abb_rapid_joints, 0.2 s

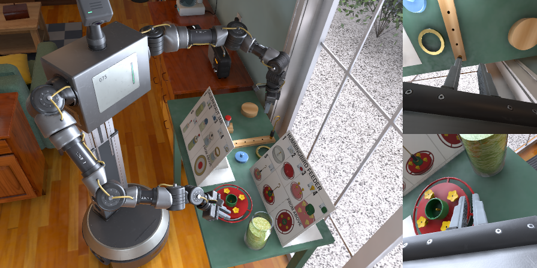R joints 47 8 -68 63 -20 -31 -112, 670 32 92, 59 44 -68, 49 -86 -14, 11. L joints 87 58 -106 58 -74 9 118, 517 609 201, -1 -1 -100, -45 89 -1, 30. Torso joints 933. Camera 941 -637 1324, -37 57 -73, 80 59 6
T_ROB_R: MoveAbsJ [46.6,7.9,-68.0,63.0,-19.8,-30.9,-112.0], vmax, fine, tool0;
T_ROB_R: g_MoveTo 11.4;
T_ROB_L: MoveAbsJ [87.2,57.8,-106.4,57.9,-73.5,9.1,118.4], vmax, fine, tool0;
T_ROB_L: g_MoveTo 29.6;
Set_torso [933.1];

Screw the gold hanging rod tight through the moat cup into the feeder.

T_ROB_R: MoveAbsJ [46.6,8.0,-67.9,63.3,-19.9,-31.1,-111.9], vmax, fine, tool0;
T_ROB_L: MoveAbsJ [88.4,47.7,-112.9,39.6,-73.6,17.6,127.0], vmax, fine, tool0;
Set_torso [932.0];
